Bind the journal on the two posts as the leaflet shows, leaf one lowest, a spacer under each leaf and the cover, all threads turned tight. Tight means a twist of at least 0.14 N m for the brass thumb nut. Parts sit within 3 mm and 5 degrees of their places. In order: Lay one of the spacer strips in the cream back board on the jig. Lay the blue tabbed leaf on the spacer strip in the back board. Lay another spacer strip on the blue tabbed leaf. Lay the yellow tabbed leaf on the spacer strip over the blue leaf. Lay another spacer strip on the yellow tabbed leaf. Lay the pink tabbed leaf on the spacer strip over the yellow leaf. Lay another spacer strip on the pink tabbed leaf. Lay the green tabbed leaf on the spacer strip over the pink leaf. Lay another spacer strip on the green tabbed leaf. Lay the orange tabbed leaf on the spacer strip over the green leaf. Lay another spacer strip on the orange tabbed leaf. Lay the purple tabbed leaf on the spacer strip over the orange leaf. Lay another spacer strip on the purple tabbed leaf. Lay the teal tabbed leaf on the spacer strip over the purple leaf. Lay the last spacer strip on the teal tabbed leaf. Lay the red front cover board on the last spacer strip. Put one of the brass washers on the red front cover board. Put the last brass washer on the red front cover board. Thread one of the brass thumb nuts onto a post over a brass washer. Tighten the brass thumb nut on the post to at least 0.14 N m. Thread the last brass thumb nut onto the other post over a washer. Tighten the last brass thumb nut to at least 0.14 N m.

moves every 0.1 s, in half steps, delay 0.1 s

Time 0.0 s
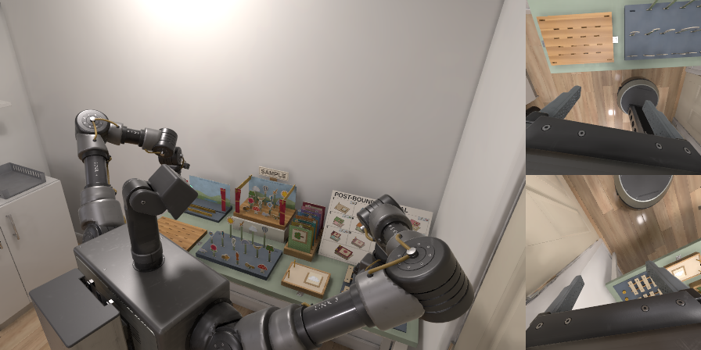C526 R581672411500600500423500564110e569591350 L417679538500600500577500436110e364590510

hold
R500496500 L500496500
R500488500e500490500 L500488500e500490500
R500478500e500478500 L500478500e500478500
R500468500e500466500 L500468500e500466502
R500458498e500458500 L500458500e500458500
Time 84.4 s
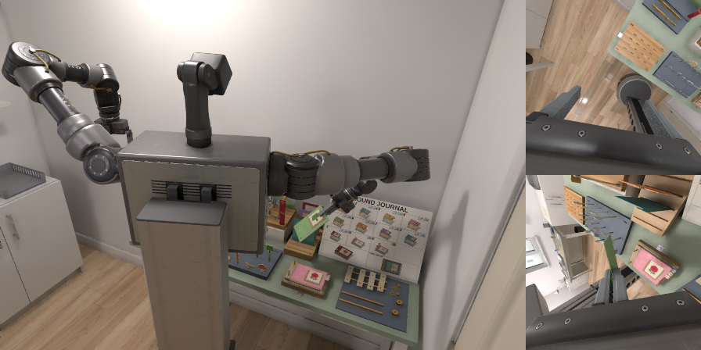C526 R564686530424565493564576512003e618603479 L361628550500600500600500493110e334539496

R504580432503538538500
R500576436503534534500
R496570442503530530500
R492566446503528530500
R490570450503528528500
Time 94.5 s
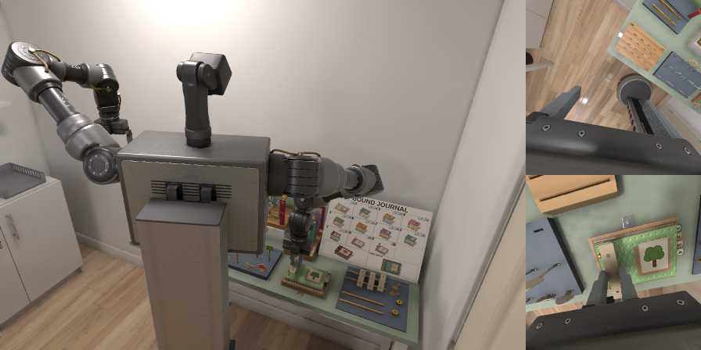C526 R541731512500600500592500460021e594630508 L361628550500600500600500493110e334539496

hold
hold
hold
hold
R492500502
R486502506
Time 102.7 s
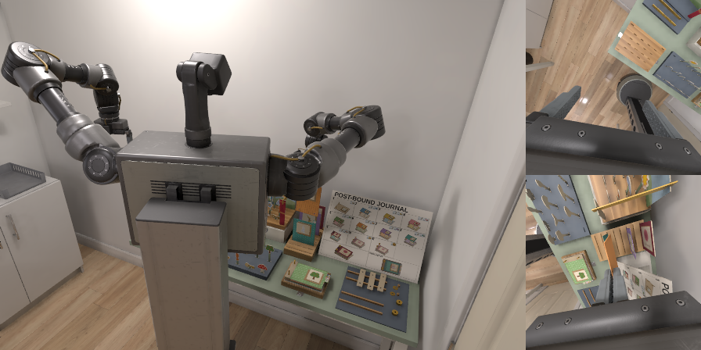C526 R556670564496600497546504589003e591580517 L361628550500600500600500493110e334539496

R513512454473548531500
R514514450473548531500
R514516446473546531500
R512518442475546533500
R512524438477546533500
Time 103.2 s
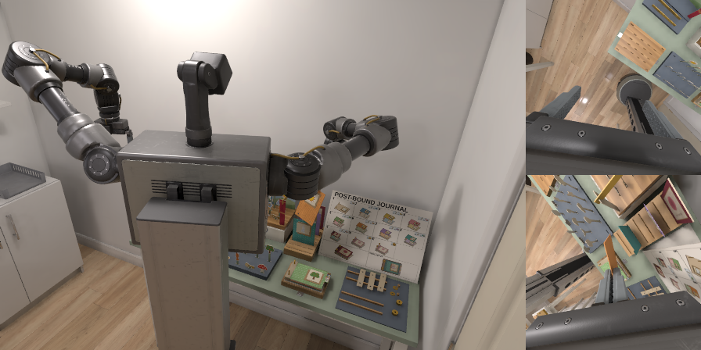C526 R560671552465592481571539558003e601587508 L361628550500600500600500493110e334539496

R512534432479546535500
R516546428483546539500
R516560426487546542500
R514574422493546544500
R510582422499544544500
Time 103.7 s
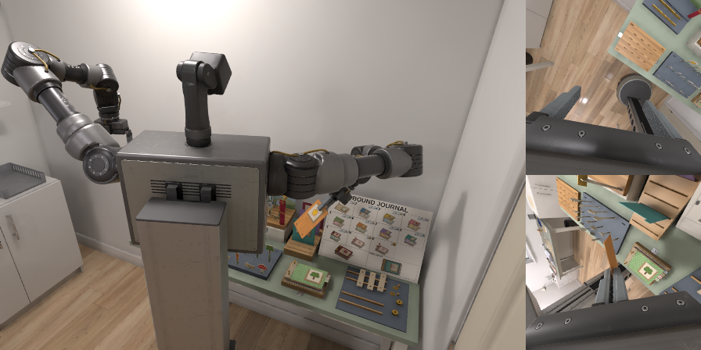C526 R563681535431571488569570518003e615602485 L361628550500600500600500493110e334539496

R508586422501542544500
R504584428503540540500
R500578434503536536500
R498572442503532530500
R494572444503530530500
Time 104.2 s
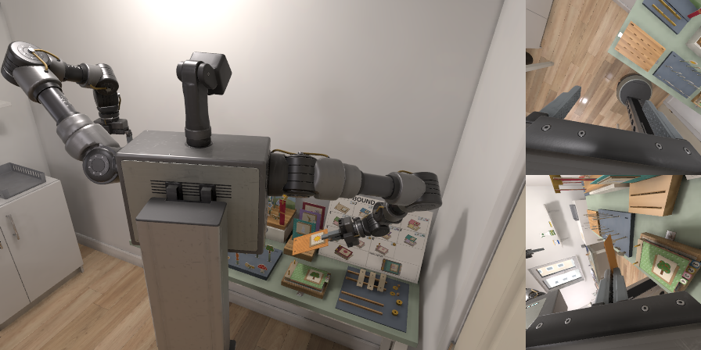C526 R565702516410541516542591497003e620616463 L361628549500600500600500493110e334539496

R490576448505528528500
R486578448505526526500
R487564462503520520500
R491548476502512512500
R494530490502506504500
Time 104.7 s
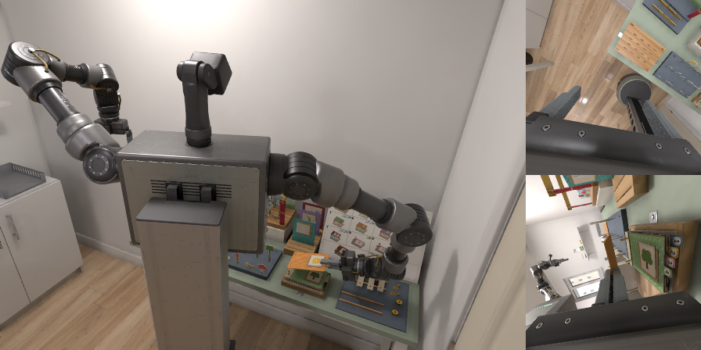C526 R563720503409520537518598493003e613640453 L361628550500600500600500493110e334539496

R496516498
hold
R498502500
hold
hold
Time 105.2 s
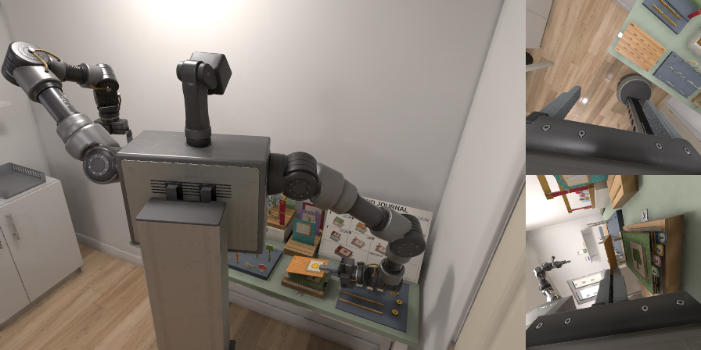C526 R562725502410518539516598493003e610645451 L361628550500600500600500493110e334539496

hold
hold
R500502498502502502500
R500504496502502504500
R500506496
hold
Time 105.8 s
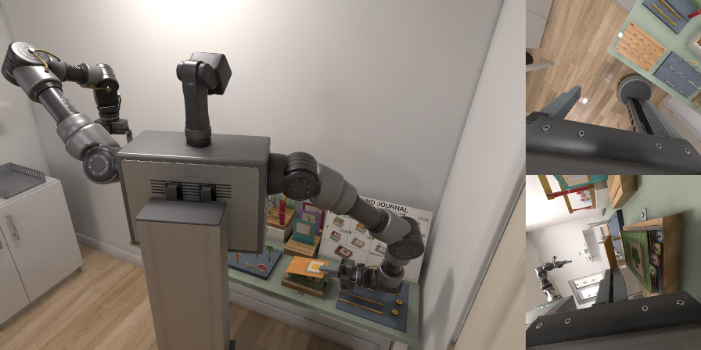C526 R562725501410516540515599494003e609647450 L361628550500600500600500493110e334539496

R500504500
R500504500
R500506500
R500508500
R498510500
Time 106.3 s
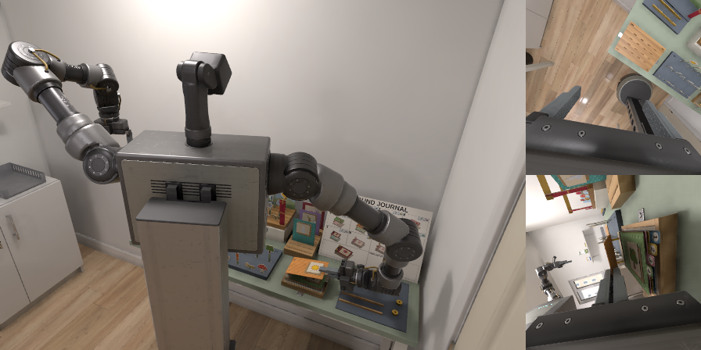C526 R562726501410516540514599494003e608648450 L361628550500600500600500493110e334539496

R500510500500500498500
hold
hold
hold
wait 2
R498502500498500496500
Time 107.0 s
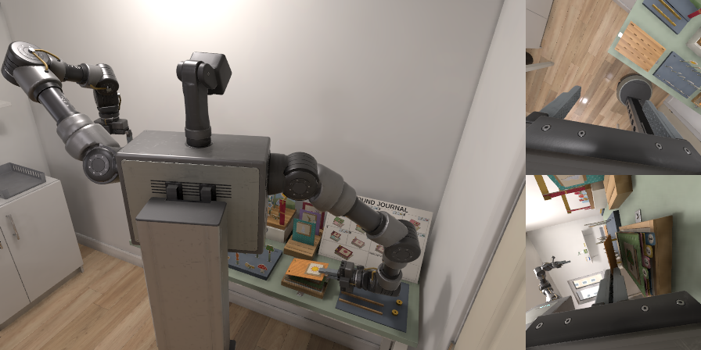C526 R562728501410516540515599494003e607649450 L361628550500600500600500493110e334539496

R498506500496500494500
R498508500496500492500
R498506500498500494500
hold
hold
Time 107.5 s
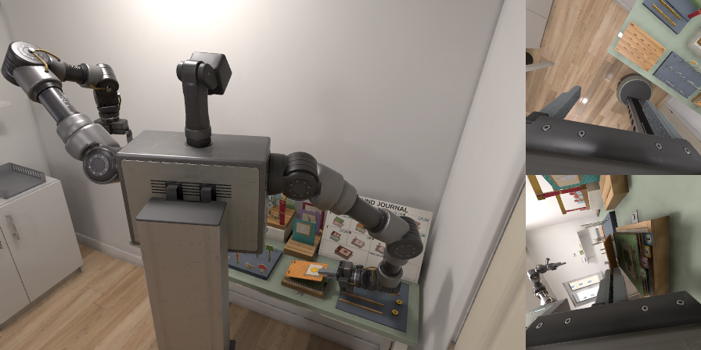C526 R562729501411521540520598492003e609647451 L361628550500600500600500493110e334539496

hold
R500500500498500500535
hold
R500498500500500500500
hold
R500500500
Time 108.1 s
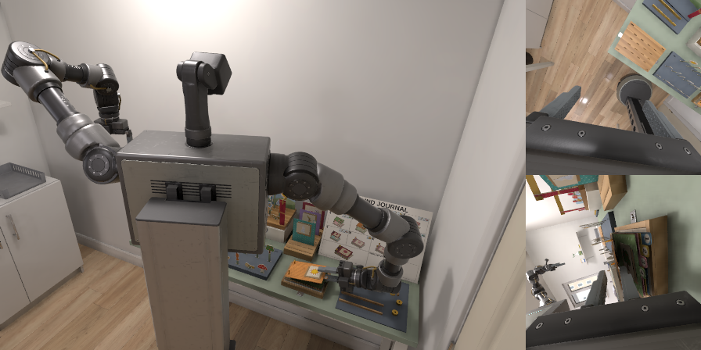C526 R562729501411522540520598491031e609647452 L361628550500600500600500493110e334539496

hold
R508500496
R522498491
R539498483500500498492
R547500481498500498500
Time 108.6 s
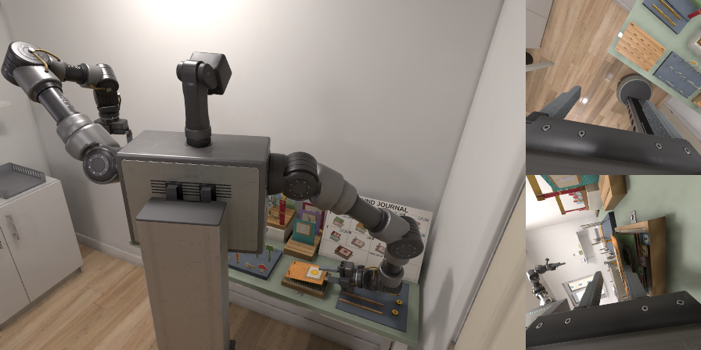C526 R564729500411522540520598491038e609647451 L361628550500600500600500493110e334539496

R548502492494500488500
R546504505487500472500
R549504518481500455500
R553508520476500447500
R555508520474500445500
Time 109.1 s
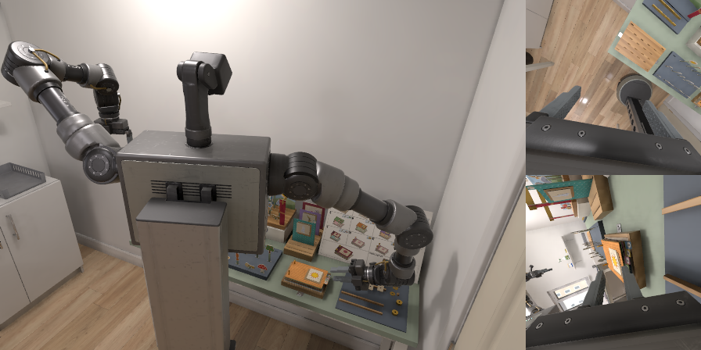C526 R575730499415536538533593486030e615636454 L361628549500600500600500493110e334539496

R555508518476498445500
R558510516476498445500
R560512516474498447500
R559512518474500447500
R559512522476500445500
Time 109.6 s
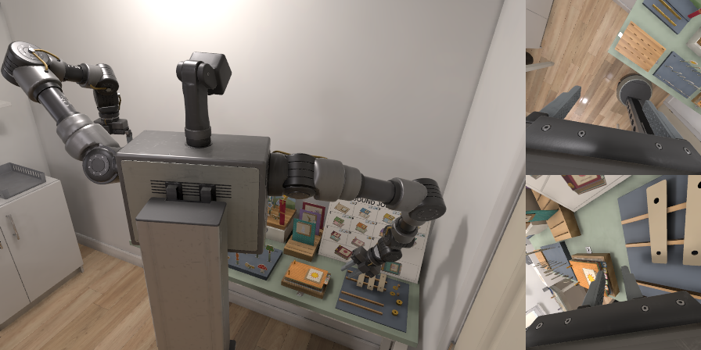C526 R591732505447581524575558467030e620618459 L361628549500600500600500493110e334539496

R559514522476500445500
R557514522474500447500
R551510520477500453500e486512562
R540506515485500464500
R524504511491500478500
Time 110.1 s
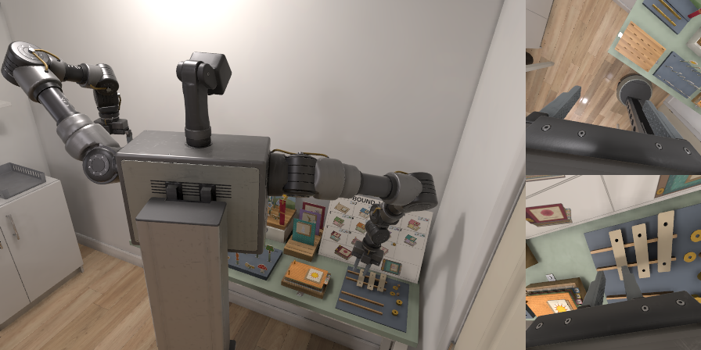C526 R606735509490599504591511460030e618617469 L361628550500600500600500493110e334539496

hold
hold
hold
hold
hold
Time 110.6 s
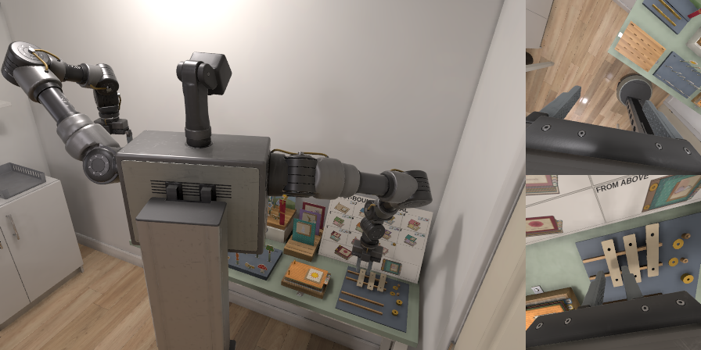C526 R609736511499600500592501460030e617618472 L361628549500600500600500493110e334539496

hold
R500500500
R500508500
R500524500
R500534500
R500536502500500498500
R500530502
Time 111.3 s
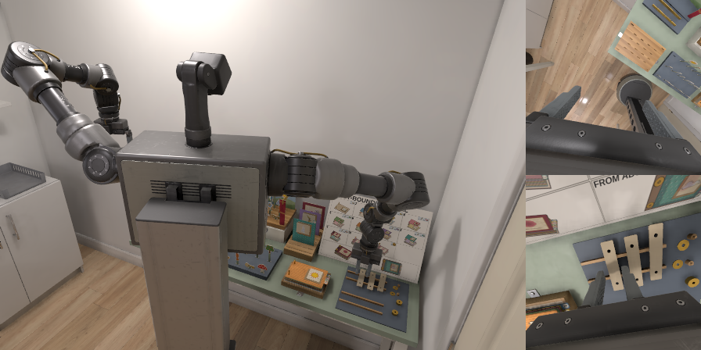C526 R609740511499600500592501460030e616621474 L361628549500600500600500493110e334539496

R500518502
R500508500
R500502500500500500500
hold
hold
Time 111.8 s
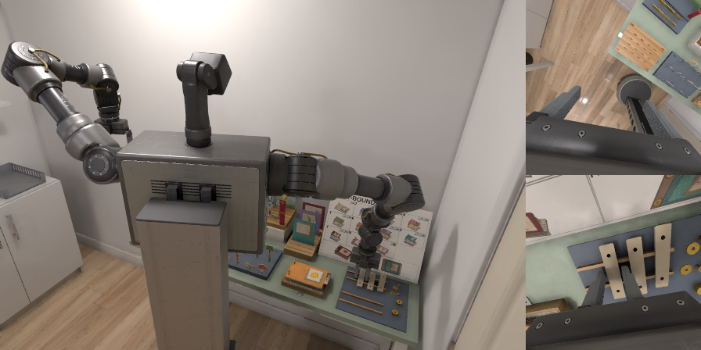C526 R609745511500600500592500460030e615624476 L361628550500600500600500493110e334539496

R500500500500500500486
hold
hold
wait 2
R500498500500500500493
R500492500500500500504
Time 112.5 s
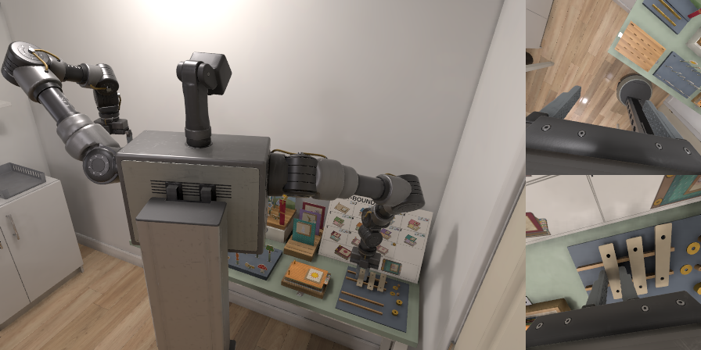C526 R609745511500600500592500460021e615624476 L361628550500600500600500493110e334539496

R500472500
R492448500
R460434499
R424434502
R392458503
